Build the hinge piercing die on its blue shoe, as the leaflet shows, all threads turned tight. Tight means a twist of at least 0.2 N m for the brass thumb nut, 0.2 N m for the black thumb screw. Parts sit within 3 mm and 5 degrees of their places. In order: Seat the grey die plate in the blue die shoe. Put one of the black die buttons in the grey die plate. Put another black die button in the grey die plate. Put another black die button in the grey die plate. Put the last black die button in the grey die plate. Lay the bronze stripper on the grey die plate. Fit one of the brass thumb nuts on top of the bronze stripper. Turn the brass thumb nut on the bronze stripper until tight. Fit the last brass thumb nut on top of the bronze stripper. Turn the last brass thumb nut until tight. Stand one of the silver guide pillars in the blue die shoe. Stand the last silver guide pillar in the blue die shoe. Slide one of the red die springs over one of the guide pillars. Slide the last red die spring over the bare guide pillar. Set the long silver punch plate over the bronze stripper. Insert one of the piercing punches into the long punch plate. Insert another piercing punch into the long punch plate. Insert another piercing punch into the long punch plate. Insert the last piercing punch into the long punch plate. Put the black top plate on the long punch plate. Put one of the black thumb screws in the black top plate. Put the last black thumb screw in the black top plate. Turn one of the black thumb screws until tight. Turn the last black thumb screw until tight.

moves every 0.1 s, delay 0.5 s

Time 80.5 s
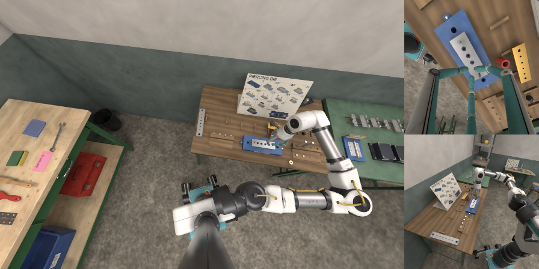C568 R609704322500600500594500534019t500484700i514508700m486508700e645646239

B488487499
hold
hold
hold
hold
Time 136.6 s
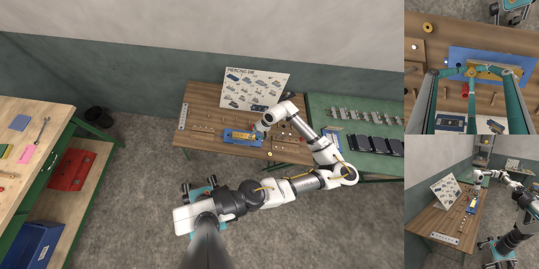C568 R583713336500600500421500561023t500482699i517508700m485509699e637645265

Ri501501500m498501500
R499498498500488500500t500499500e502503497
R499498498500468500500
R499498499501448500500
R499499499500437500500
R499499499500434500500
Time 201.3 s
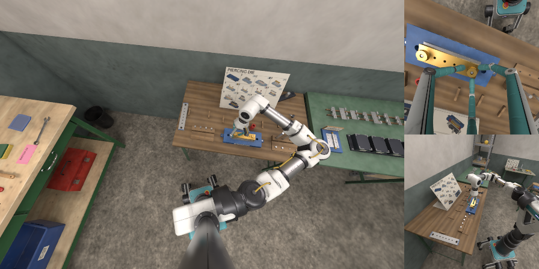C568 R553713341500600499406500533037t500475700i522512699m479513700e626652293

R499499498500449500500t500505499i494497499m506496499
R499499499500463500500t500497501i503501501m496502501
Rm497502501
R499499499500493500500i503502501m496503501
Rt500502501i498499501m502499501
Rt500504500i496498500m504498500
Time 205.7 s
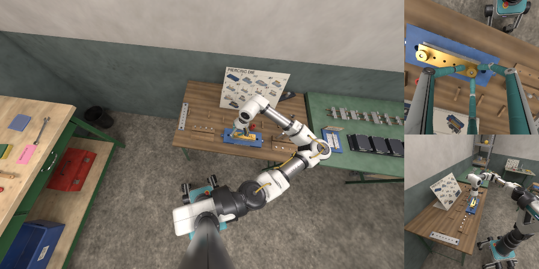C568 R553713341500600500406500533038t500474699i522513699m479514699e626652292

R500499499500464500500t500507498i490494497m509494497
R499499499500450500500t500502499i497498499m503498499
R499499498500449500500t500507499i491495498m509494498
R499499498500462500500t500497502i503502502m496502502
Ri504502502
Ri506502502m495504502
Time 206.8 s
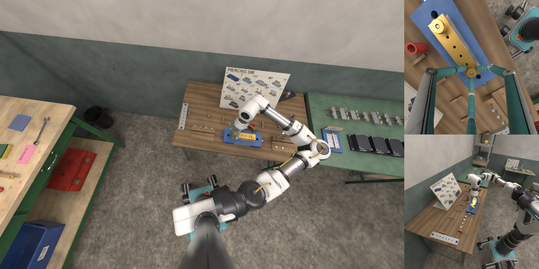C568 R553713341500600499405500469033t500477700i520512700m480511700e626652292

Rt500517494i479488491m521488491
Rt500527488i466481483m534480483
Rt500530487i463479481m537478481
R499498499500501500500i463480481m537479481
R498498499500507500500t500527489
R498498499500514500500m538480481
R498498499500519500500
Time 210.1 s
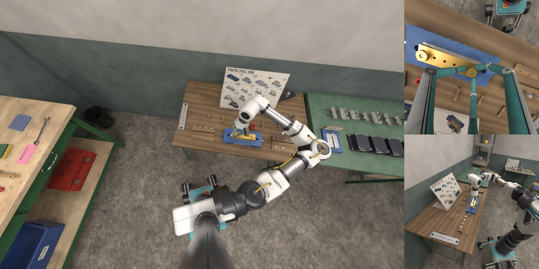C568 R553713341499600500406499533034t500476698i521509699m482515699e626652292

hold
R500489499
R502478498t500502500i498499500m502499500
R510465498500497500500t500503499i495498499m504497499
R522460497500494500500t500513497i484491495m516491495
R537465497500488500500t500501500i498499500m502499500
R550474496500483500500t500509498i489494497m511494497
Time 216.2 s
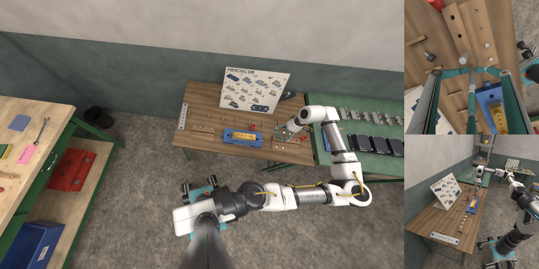C568 R627707336500600500414500449012t500488699i511507699m489506699e638643248

R432489516500492500500
R431490517500492500500
R432491516500492500500
R431491512500492500500e483504551
R431490507500492500500e480501548
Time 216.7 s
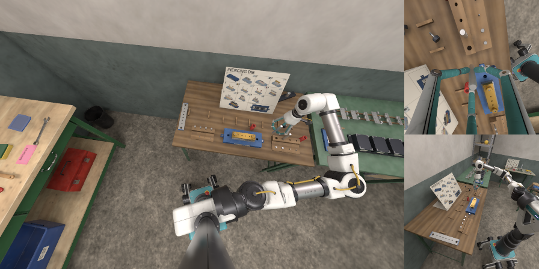C568 R610694341500600500418500443011t500489699i511506699m489506699e637644261

R431490501500492500500
R435490495500493501500
R447493493500494501500
R461494492500496501500
R471495491500496500500
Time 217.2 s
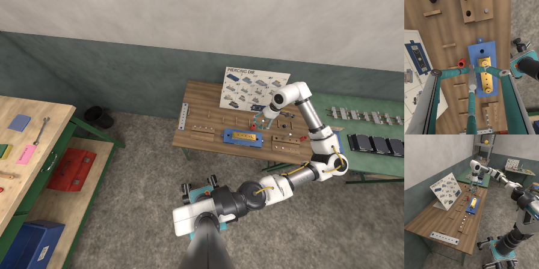C568 R582691348501600500425500434011t500489699i511506699m489506699e630647283

R473498491500497500500
R465506489500495500500
R458517486499495501500
R461534487499495501500
R472548490e496511504
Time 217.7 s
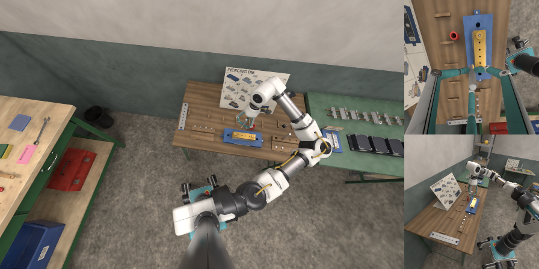C568 R559689348500600500431500427011t500489699i511506699m489506699e624648297

R486549494
R494539497
R498523498
hold
hold
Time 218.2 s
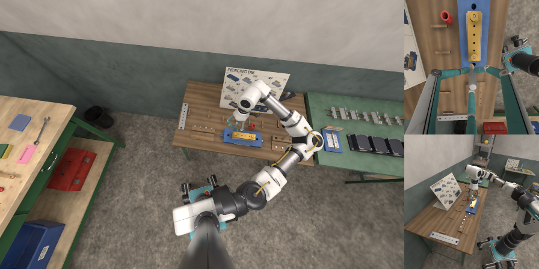C568 R545696344500600499436500423011t500489699i511506699m489506699e619651304

hold
hold
R500500499
R500502499499500500500
R500503499
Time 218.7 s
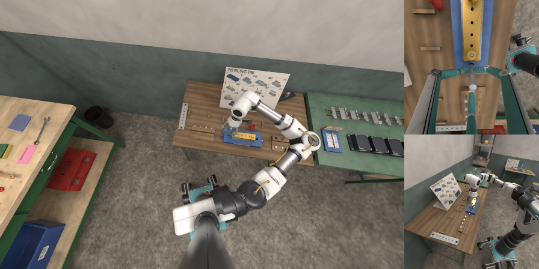C568 R543710343500600499437499423011t500489699i511506699m489506699e620653302

R500503499
R499503499
R500503499
R499502499
hold
R499499499
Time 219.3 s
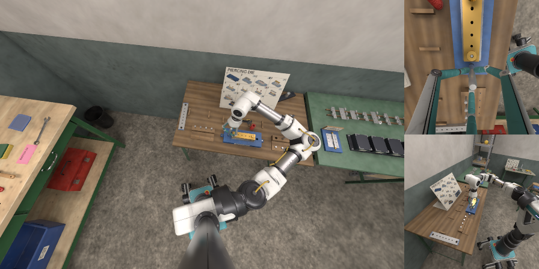C568 R543711343500600498437498423011t500489699i511506699m489506699e620653302

hold
hold
R499504499
R499509499
R499510499
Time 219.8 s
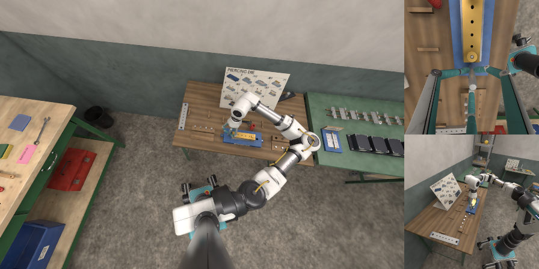C568 R543712343500600498437498423011t500489699i511506699m489506699e620654302

R499508499t500506498i491494497m509496497
Rt500502499i497498499m503498499
Rt500499500i501500500m499500500
Rt500499500i501501500m499500500
Rt500498500i501501500m498501500
Rt500498500i502501500m498501500
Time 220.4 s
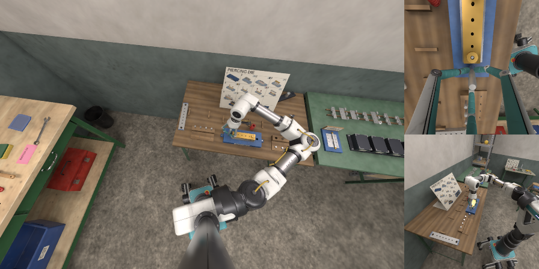C568 R543716343500600498437498423011t500489699i511506699m489506699e620655302

Rt500494500i504503500m495503500
Ri504503500
Rt500496500i503502500
Rt500498500
hold
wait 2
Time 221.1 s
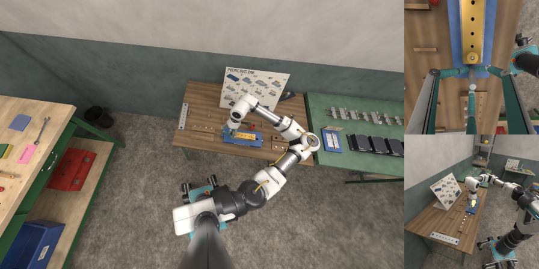C568 R543716343500600498437498423024t500482699i516510700m484509699e620655302

R500489498
R500477498
R499459499
R499446499
R502436498m499500500
R507435495t500499500i501500500m499501500
R518442490500496500500
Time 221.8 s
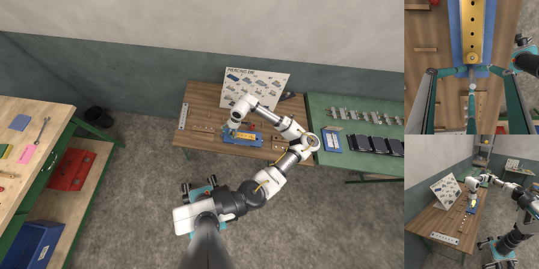C568 R543714343500600498437498423027t500480699i517510700m483510699e620654302

R529454486500491500500
R537471483500487500500
R539485482500486500500
R531495485500488500500
R524499488500491500500
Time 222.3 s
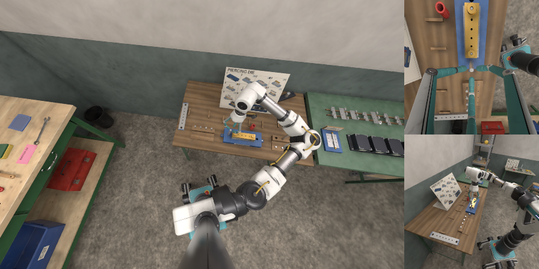C568 R547688342499600499438498421029t500479699i518510700m482511699e619649304

R524502489500491500500
R532504487500490499500
R546506485500486500500
R556508485500483500500
R563509489501480500500
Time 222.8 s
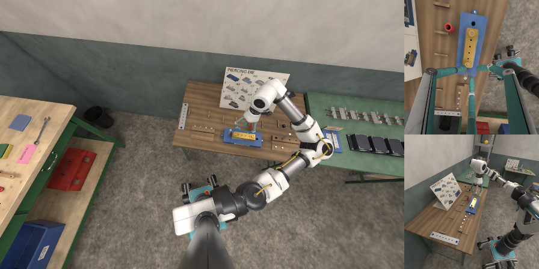C568 R559683336499600499452498412029t500479699i518510700m482511699e626647292

R565510493501479500500e517497440
R566510498501479499500e512499448
R566509501501479499500e508501457
R567509504501479499500
R567509504501479500500
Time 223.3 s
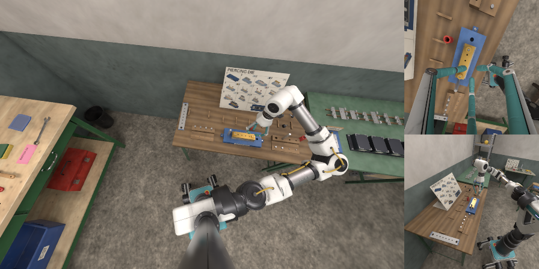C568 R578686331499600499470498404029t500479699i518510700m482511699e635645272

R566510505501479500500
R566510505501479499500
R565510505501480499500e501500486
R563509505501481499500e501502490
R553507503501483499500
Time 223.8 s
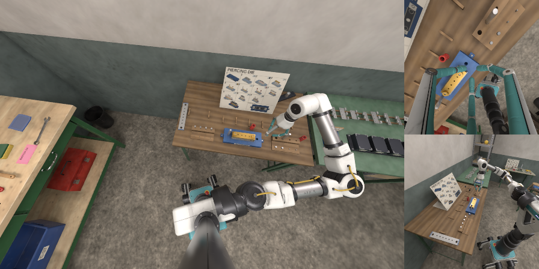C568 R606690332499600499500499400029t500479699i518510700m482511699e638645253

R540505502501487499500
R523502501501492499500
R510500500
hold
hold
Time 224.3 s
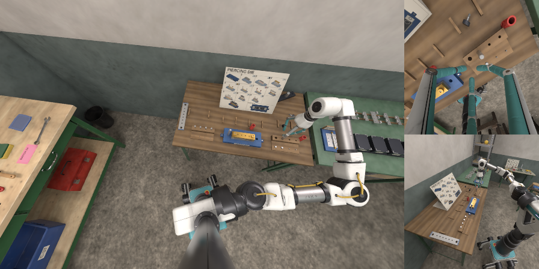C568 R633696335499600500528500404029t500479699i518510700m482511699e638645248

hold
R499506499
R499515499
R499528499
R499537499
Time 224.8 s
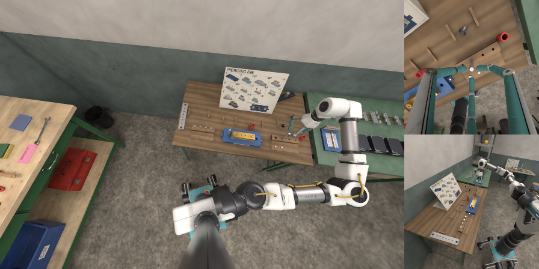C568 R639697335499600500535500406029t500479699i518510700m482511699e638645248

R499539499
R499536499
R499528498e500505499
R499520498e500505500
hold
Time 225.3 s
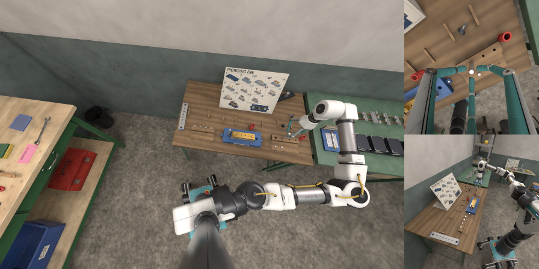C568 R639706335500600500535500406029t500479699i518510700m482511699e638645246

R499504499
hold
Rt500502500i497498500m502498500
Rt500504500i495497500m504497500
hold
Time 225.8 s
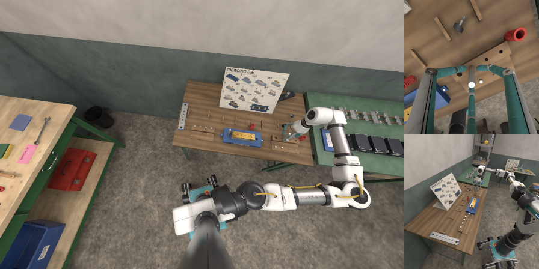C568 R639716335500600500535500406029t500479699i518510700m482511699e638645245

Rt500504500i495497500m504498500
Rt500504500i495497500m504498500
Rt500504500i495497500m504498500
Rt500504500i495497499m504498500
Rt500501500i498499499m501499500
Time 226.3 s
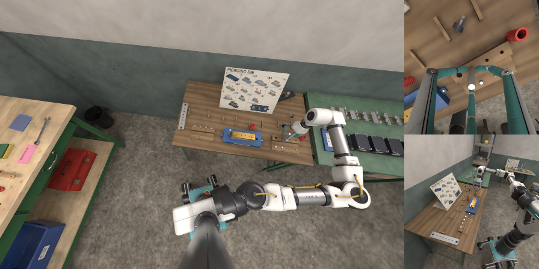C568 R639717335500600500535500406020t500483699i513508700m486508699e638645245

Rt500504499i493496497m506496498
Rt500508497i487493495m512493495
Rt500509496i487492494m513493494
Ri487493495
Rt500508497
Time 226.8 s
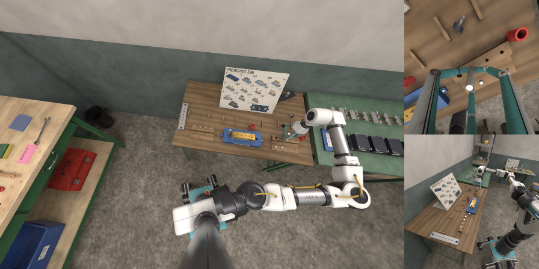C568 R639716335500600500535500406013t500486700i510506700m488507700e638645245

Rm511494496
hold
hold
R499489499
R498480499
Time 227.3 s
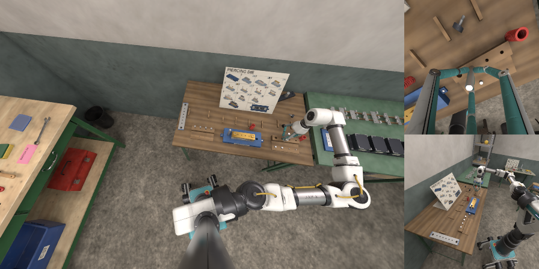C568 R639717335500600500535500406011t500487698i509505699m489506699e638645245

R496468499
R491461498
R475465498
R458474498
R443489498e500504509
R437498498
R435504498
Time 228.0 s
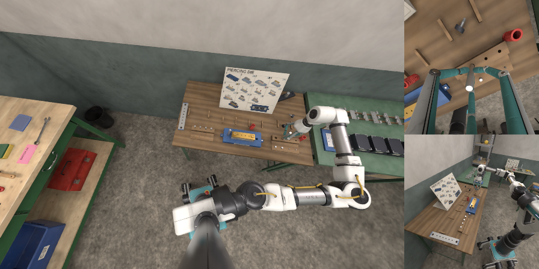C568 R638709335500600500535501406011t500487698i509505699m489506699e638645245

R435506498i488493495m512493495
R436506498
R439507498
R453510498
R468513498
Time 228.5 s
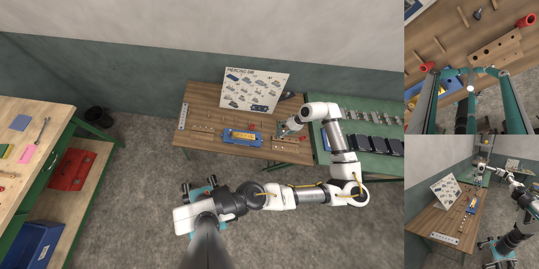C568 R614704335500600500535500406011t500487698i509505699m489506699e638645249

R484510498
R493505498
hold
hold
hold
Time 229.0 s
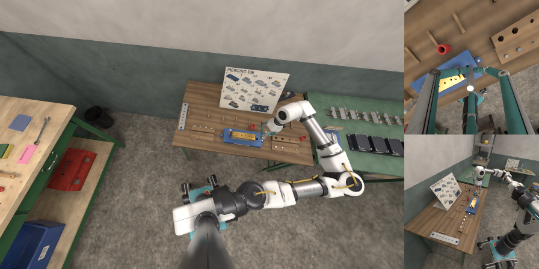C568 R594709335500600500535500406011t500487698i509505699m489506699e638645257

R500500499499500501500
R501502499498500502500
R501503500
R500503499
R499503499
R499503499
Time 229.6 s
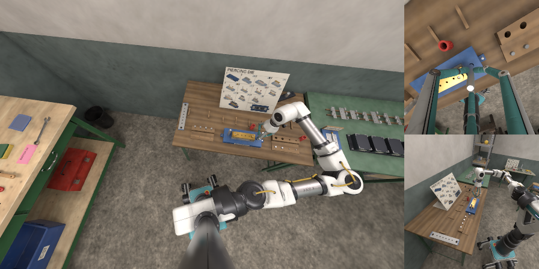C568 R593710335499600500535500406011t500487698i509505699m489506699e638645257

hold
hold
hold
hold
R499504498
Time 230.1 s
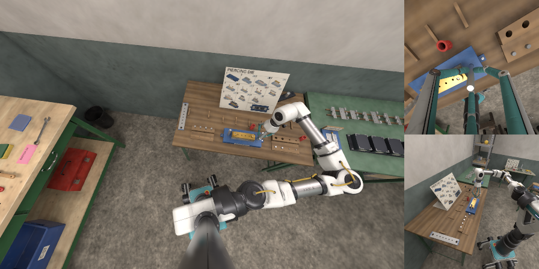C568 R594712335498600498535499406011t500487698i509505699m489506699e638645258

R499509498
R499510498
R499508499t500506498i491494496m509495496
Rt500502500i497498499m503498499
Rt500499500i501500500m499500500
Rt500499500i501501500m499501500
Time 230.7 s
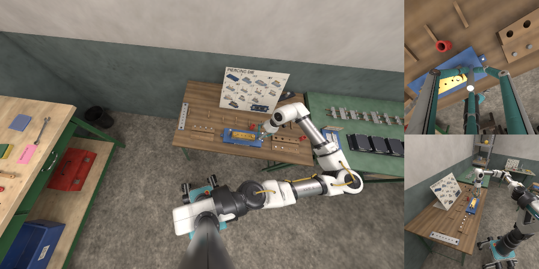C568 R594713335498600498535499406011t500487698i509505699m489506699e638645257

Rt500498500i501501500m498501500
Rt500498500i502501500m498501500
Rt500495500i505503500m496502500
Ri506504500m496502500
Ri505503500m497502500
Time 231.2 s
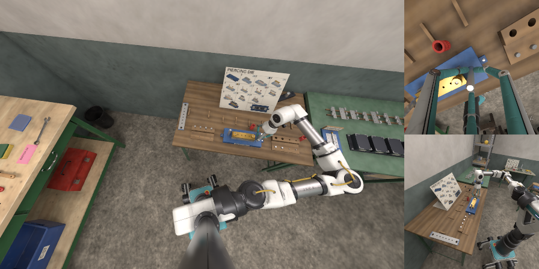C568 R594716335498600498535499406014t500486699i510506700m488507699e638645258

Rt500499501
hold
hold
R500488499e500503500
R500477499e500505501
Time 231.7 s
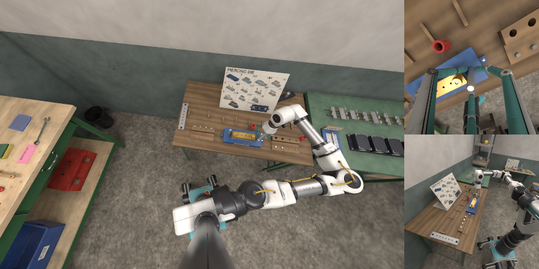C568 R594716335498600498535499406026t500480699i517510700m483510699e638645257

R500459499
R501447500t500498500i502501500m498501500
R510441503t500492500i507504500m493504500
R521445508
R532462512
R537480514
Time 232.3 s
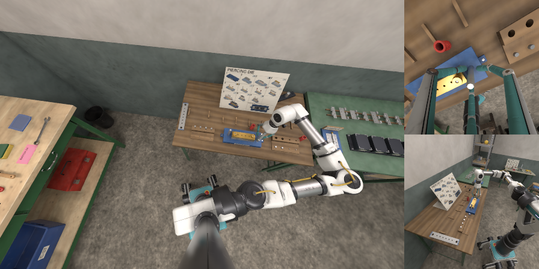C568 R594710335498600499535499406028t500480700i518510700m482510699e638646258

R531495511
R523501508
R524505507501500499500
R532508509
R545513509
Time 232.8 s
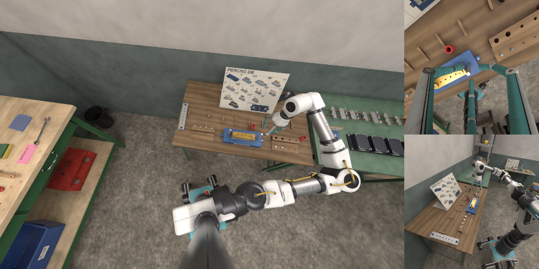C568 R601692338497600499535500406043t500472700i524514700m476514700e637646261

R555516507501500499500e502502490
R561517502
R564517496
R564518491
R564518487501500498500
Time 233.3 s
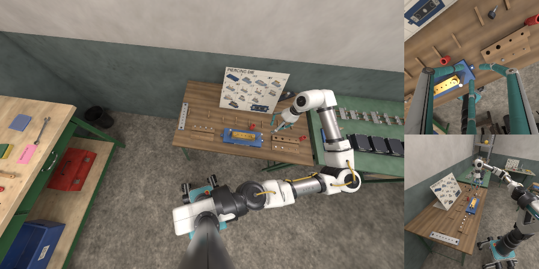C568 R614694342498600499535500406044t500472700i524514700m476514700e638645260

R563518486
R563517485
R562517486e500503498
R560517486
R551514488501500498500
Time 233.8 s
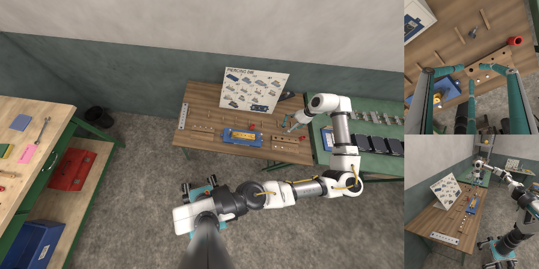C568 R640702342498600499535500406044t500472700i524514700m476514700e638646254

R538510490
R522505493
hold
R502499499
hold
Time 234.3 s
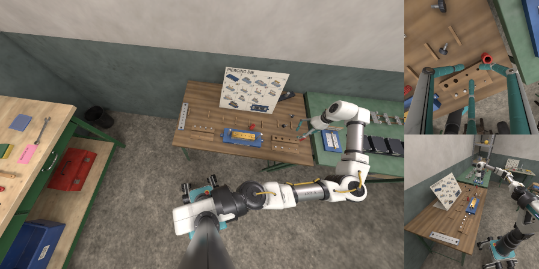C568 R668710336499600499535500406044t500472700i524514700m476514700e638645251

hold
hold
R498504499
R498509499
R499514499
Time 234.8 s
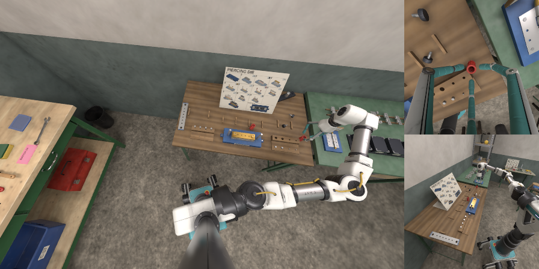C568 R674712335500600500535500406044t500472700i524514700m476514700e638645251

R499515499
R499515499
R499513498
R499509498
hold
hold
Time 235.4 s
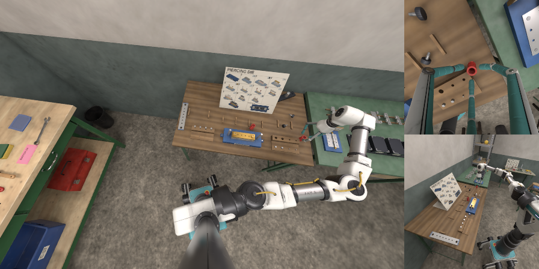C568 R674717335500600500535500406044t500472700i524514700m476514700e638645251

Rt500503500i497498500m503499500
Rt500506500i495497500m504498500
Rm504498500
Rt500506500i495497500m504497500
Rt500506500i495497500m504497500
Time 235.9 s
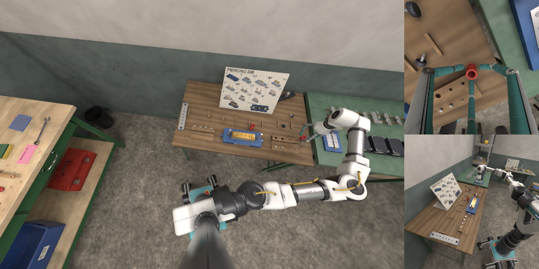C568 R674720335500600500535500406044t500472700i524514700m476514700e638645251

Rt500506500i495497500m504497500
Rt500501500i495497500m504498500
Rt500502499i498499499m501500499
Rt500507498i493496497m506497498
Rt500509497i490494496m509495497
hold
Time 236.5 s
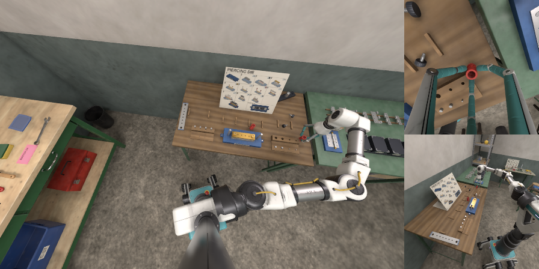C568 R674720335500600500535500406026t500481700i516509700m483510700e638645251

R498498499
Rm509494497
hold
hold
Rt500505499i492495497m507495498
Rt500504499i493495498m506496498
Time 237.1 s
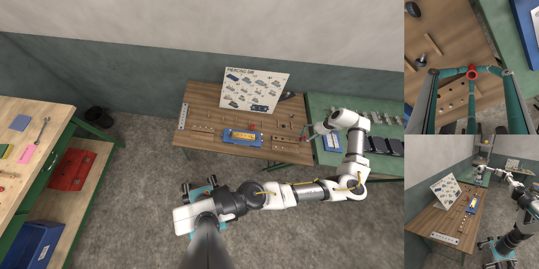C568 R674720335500600500535500406024t500483699i516509700m483510699e638645251

hold
hold
hold
R498488499
R497476499
R493460498e500501505
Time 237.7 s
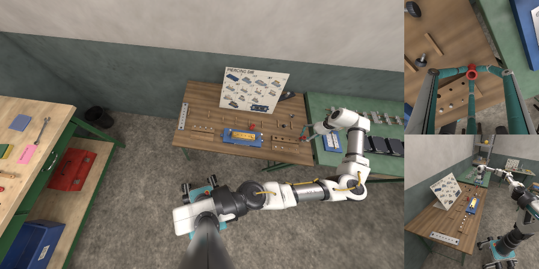C568 R674720335500600500535500406024t500482699i516509700m483510699e638645251

R486448498
R473445498t500506498i492495497m507496498
R461448498t500507498i491495497m508495497
R448460498i490494496m509495497
R440471498
R435481498e500501499
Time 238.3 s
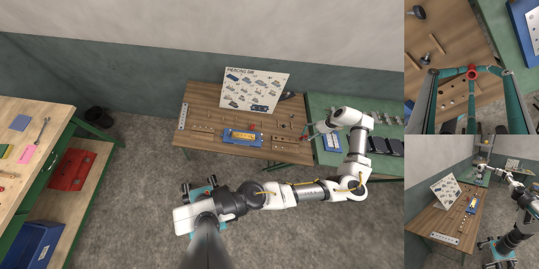C568 R673712335500600500535500406024t500482699i516509700m483510699e638645251

R433486498i491494497e500503501
R432488498e500504504
R432489498e500503507
R432490498e500503510
R432490498
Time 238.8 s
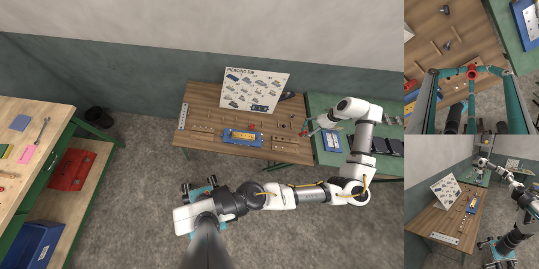C568 R652694335501600500535500406024t500483699i515509699m483510699e638643248

R432490498
R432490498
R432490498
R436492498
R449498498
